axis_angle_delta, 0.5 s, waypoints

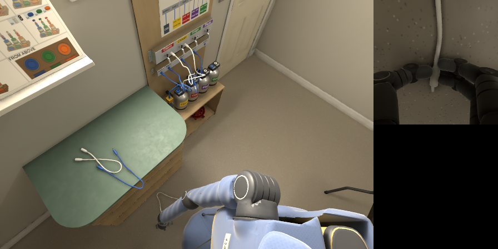R 451 -79 2, -1 -1 -100, -90 -44 1, 7, tips 0 -16 158, 15 12 159, -15 14 159. Base. Camera 344 -83 1950, 3 -48 -88, -99 -14 5

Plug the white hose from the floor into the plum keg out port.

position: 0.1 -0.1 1.2; gripper: 0.0; thumb: 0.0 1.1 -0.6; index: 0.0 -1.0 -0.5; middle: 0.0 -1.1 -0.5
base: 0.0 0.0 0.0
